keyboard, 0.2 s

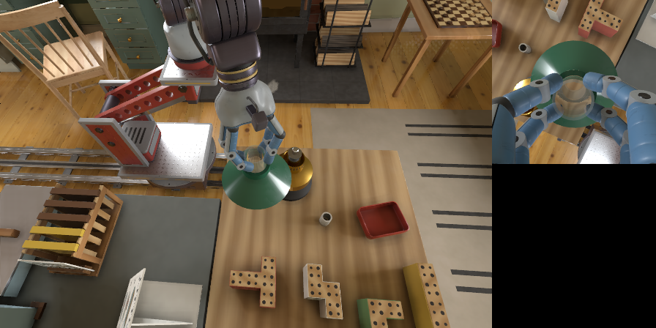R -9 404 258, 11 95 -29, -93 0 -36, 20, tips 19 -19 145, 18 17 145, -18 19 146, -18 -20 146. Base. Camera 702, -5 86 51, 100 6 0

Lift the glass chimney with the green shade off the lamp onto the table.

> a12 f40 s11 e1 x15
